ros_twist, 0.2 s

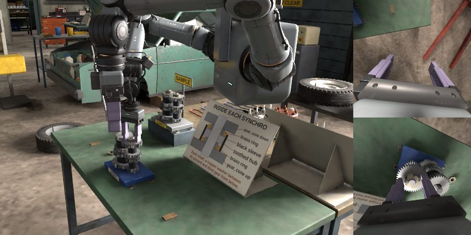R 411 -153 182, 0 0 -100, 78 -63 0, 47. L 500 343 446, 0 0 -100, 0 100 0, 94. Base. Camera 529 1131 732, -22 -92 -34, -97 22 1

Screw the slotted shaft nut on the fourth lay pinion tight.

right_twist: {linear: {x: 0.000, y: 0.000, z: 0.001}, angular: {x: 0.00, y: 0.00, z: 0.20}}
right_gripper: {position: 0.047}
left_twist: {linear: {x: 0.000, y: 0.000, z: 0.000}, angular: {x: 0.00, y: 0.00, z: 0.00}}
left_gripper: {position: 0.094}
cmd_vel: {linear: {x: 0.000, y: 0.000}, angular: {z: 0.00}}
